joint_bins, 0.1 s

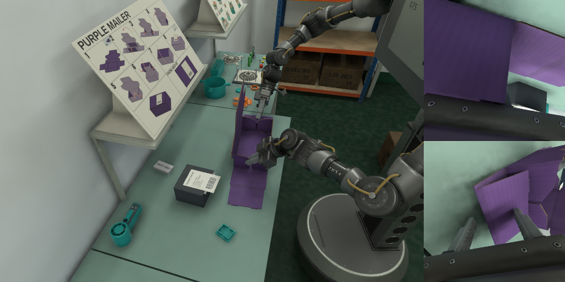R joints 40 51 -73 88 -29 4 124, 513 -241 44, 31 66 -68, 14 68 72, 70. L joints 34 18 -70 89 -1 -57 -112, 580 38 53, 68 -22 -70, 20 97 -12, 2. Torso joints 858. Base. Camera 670 771 841, 5 -73 -68, -100 -1 -5

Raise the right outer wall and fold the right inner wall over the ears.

128 130 130 131 127 129 130 162 129 127 126 127 129 125 126 0 128 128 128 128
